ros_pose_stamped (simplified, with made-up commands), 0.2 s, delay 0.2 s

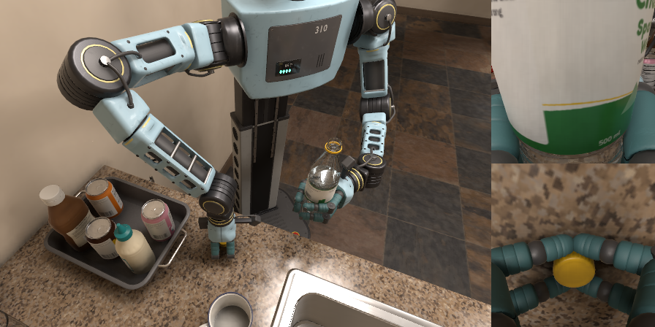R 359 -315 913, 0 0 -100, 94 -34 0, 0, tips 19 -6 108, 19 7 110, -19 9 110, -19 -9 110. L 429 -151 1091, 17 -98 8, -98 -18 -4, 8, tips 19 10 131, 19 -15 130, -19 -11 128, -19 10 128. Camera 696 -393 1608, -62 25 -74, 38 93 0
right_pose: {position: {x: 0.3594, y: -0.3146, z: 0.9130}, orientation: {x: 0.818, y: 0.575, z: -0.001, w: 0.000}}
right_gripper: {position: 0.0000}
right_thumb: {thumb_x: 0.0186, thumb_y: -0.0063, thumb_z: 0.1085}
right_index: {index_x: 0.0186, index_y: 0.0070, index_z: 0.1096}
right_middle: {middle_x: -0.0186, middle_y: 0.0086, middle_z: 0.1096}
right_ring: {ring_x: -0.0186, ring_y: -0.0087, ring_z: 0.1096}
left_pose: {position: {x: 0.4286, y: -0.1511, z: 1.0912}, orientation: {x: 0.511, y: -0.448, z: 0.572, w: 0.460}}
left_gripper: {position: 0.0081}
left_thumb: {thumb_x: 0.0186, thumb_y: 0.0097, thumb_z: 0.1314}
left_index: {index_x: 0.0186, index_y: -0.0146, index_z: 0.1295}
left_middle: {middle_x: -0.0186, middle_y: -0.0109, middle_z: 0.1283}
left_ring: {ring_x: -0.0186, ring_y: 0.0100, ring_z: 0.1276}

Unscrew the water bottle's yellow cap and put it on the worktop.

right_pose: {position: {x: 0.3594, y: -0.3145, z: 0.9132}, orientation: {x: 0.818, y: 0.575, z: -0.001, w: 0.000}}
right_thumb: {thumb_x: 0.0187, thumb_y: 0.0000, thumb_z: 0.1037}
right_index: {index_x: 0.0186, index_y: -0.0040, index_z: 0.1008}
right_middle: {middle_x: -0.0186, middle_y: -0.0023, middle_z: 0.1013}
right_ring: {ring_x: -0.0186, ring_y: 0.0021, ring_z: 0.1015}
left_pose: {position: {x: 0.4286, y: -0.1511, z: 1.0917}, orientation: {x: 0.512, y: -0.449, z: 0.571, w: 0.459}}
left_gripper: {position: 0.0000}
left_thumb: {thumb_x: 0.0186, thumb_y: 0.0035, thumb_z: 0.1293}
left_index: {index_x: 0.0186, index_y: -0.0069, index_z: 0.1272}
left_middle: {middle_x: -0.0186, middle_y: -0.0073, middle_z: 0.1272}
left_ring: {ring_x: -0.0186, ring_y: 0.0067, ring_z: 0.1269}
